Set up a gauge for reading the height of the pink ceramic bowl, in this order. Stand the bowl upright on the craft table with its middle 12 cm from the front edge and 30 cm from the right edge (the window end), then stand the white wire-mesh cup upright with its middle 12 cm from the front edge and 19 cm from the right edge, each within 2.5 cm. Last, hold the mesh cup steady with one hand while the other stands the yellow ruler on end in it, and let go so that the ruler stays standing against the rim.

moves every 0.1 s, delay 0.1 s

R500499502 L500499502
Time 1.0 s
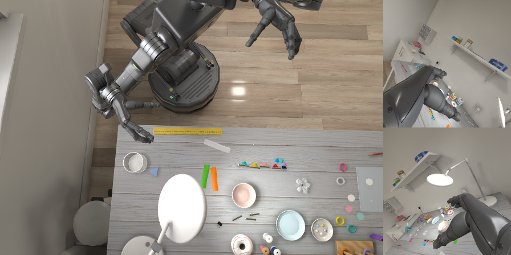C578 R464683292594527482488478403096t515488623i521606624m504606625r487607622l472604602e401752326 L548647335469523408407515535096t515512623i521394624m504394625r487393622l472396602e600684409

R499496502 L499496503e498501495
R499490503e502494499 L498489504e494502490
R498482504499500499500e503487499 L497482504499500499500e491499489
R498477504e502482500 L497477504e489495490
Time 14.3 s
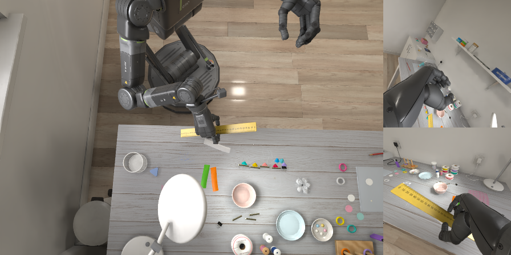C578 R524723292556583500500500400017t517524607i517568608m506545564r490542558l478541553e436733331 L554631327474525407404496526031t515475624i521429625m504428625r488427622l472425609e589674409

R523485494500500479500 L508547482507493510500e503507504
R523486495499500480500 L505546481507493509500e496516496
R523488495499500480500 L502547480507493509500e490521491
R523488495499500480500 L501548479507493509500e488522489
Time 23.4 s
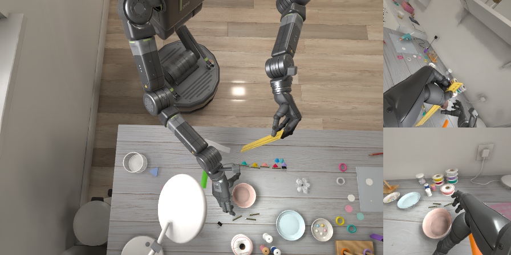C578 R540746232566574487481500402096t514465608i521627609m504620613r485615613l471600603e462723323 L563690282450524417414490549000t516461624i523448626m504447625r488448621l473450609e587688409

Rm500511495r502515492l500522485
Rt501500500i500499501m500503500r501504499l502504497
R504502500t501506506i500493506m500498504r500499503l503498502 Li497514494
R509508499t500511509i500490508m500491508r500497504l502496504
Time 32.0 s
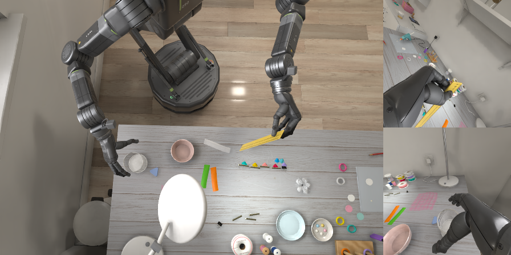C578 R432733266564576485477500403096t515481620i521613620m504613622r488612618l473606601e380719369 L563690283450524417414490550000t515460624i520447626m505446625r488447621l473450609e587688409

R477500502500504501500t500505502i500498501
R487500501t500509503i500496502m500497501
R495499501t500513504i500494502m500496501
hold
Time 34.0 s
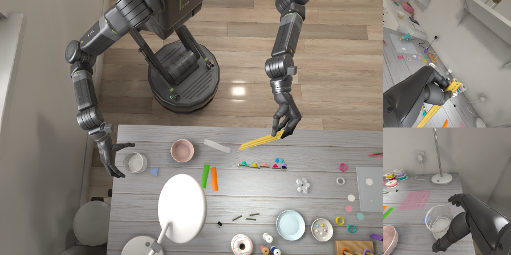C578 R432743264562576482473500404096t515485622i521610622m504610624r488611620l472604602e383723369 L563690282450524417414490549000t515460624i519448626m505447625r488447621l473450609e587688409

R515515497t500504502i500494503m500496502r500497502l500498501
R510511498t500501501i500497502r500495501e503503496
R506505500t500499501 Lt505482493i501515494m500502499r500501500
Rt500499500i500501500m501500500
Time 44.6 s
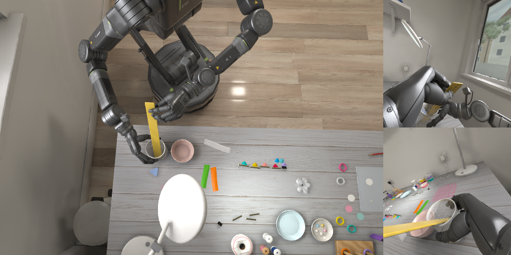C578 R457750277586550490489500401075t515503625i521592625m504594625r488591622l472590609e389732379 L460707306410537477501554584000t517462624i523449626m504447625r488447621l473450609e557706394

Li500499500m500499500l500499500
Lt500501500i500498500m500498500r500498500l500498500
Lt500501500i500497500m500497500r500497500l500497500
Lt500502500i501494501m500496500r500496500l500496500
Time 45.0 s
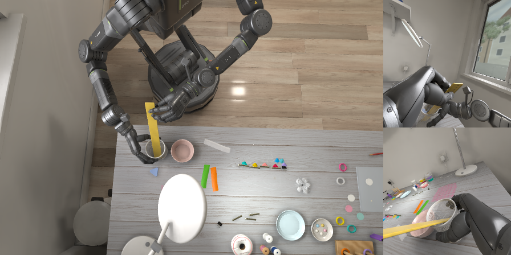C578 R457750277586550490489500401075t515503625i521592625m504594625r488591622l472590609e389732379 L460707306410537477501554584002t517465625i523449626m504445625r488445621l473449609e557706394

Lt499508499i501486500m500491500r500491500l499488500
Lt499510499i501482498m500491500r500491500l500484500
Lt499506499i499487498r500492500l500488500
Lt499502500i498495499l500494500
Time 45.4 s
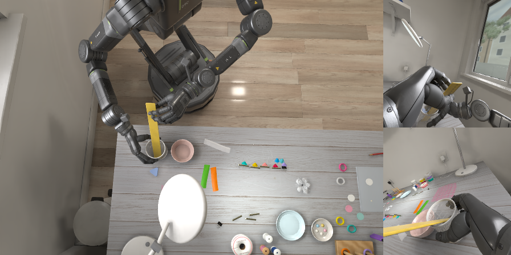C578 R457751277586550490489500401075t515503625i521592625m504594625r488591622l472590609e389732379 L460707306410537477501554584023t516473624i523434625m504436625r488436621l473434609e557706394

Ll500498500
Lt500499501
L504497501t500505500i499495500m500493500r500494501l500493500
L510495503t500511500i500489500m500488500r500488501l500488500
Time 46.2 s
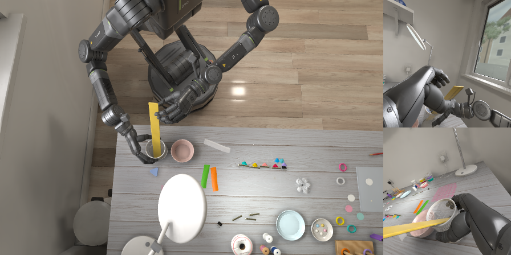C578 R457751277586550490489500401075t515503625i521592625m504594625r488591622l472590609e389732379 L469704308410537476501554584045t515483624i521423625m504423625r488422622l472420610e565702397

Rt500499500i500501500m500501500r500501500 L535485510
Rt500499500i500502500m500502500r500502500l500501500 L534485509
Rt500498500i500503500m500503500r500503500l500502499 L529487508
Rt500498500i500503500m500504500r500504500l500504499 L525489507
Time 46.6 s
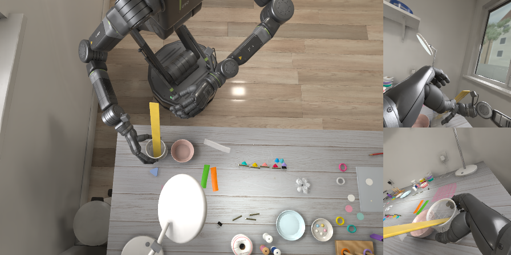C578 R457750277586550490489500401079t515501625i521594625m504596625r488593622l472591609e389732379 L483698312410537476501554584045t515483624i521423625m504423625r488422622l472420610e577696402

R497498501t500491500i500506501m500508500r500510500l500511495 L517493505
R491497502t500486498i500513498m500513498r500512499l500514493 L508496502
R482496503t500487497i500512497r500512498l500510495
R474495504i500507497m500506498r500508498l500505497
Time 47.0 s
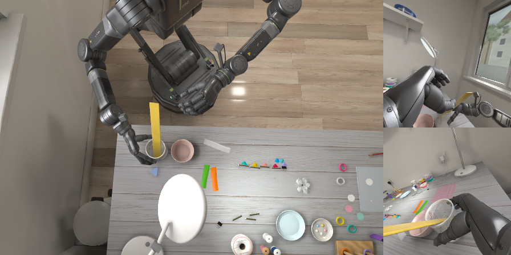C578 R453750277586550490489500401096t515488623i521605624m504608624r488605621l473603603e388731380 L487696313410537477501554584045t515483624i521423625m504423625r488422622l472420609e580694404

R466494505m500501500l499504498
R460491506
R457489506i500504498r500501500
R458488506l500501499
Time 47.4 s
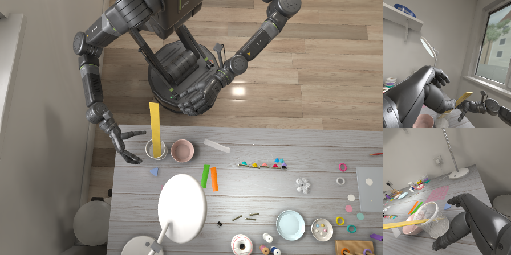C578 R437747279586550490489500401096t515485622i521605624m504609624r488610620l472606601e384727385 L487696313410537477501554584045t515483624i521423625m504423625r488422622l472420609e580694404

R463489505l500501499
R470490504
R481492503
R492496502
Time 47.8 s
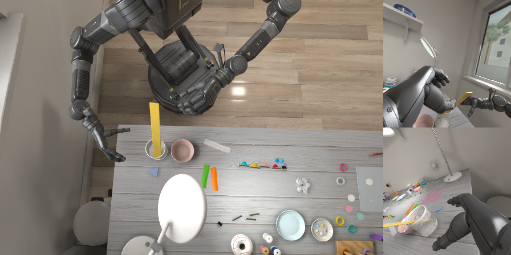C578 R424743281586550490489500401096t515485622i521605624m504609624r488610620l472607600e383725388 L487696313410537477501554584045t515483624i521423625m504423625r488422622l472420609e580694404

hold
hold
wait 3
R502499499
hold
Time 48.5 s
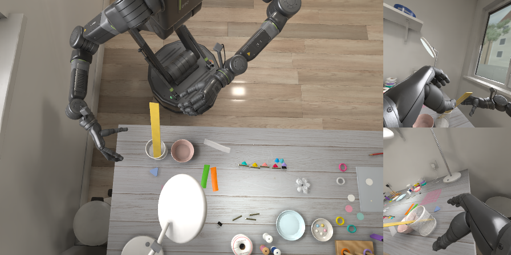C578 R424743281586550490489500401096t515485622i521605624m504609624r488610620l472607600e383725388 L487696313410537477501554584045t515483624i521423625m504423625r488422622l472420609e580694404

hold
hold
hold
hold
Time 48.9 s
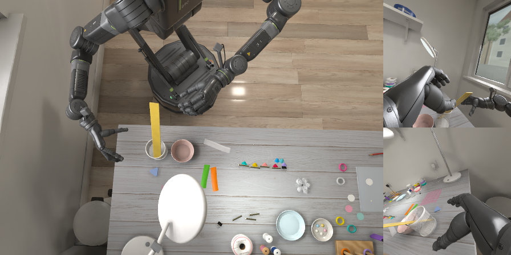C578 R424743281586550490489500401096t515485622i521605624m504609624r488610620l472607600e383725388 L487696313410537477501554584045t515483624i521423625m504423625r488422622l472420609e580694404

hold
hold
hold
hold
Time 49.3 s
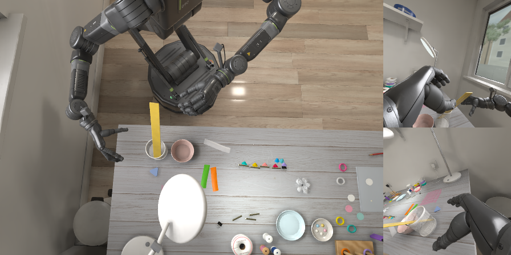C578 R424743281586550490489500401096t515485622i521605624m504609624r488610620l472607600e383725388 L487696313410537477501554584045t515483624i521423625m504423625r488422622l472420609e580694404

done
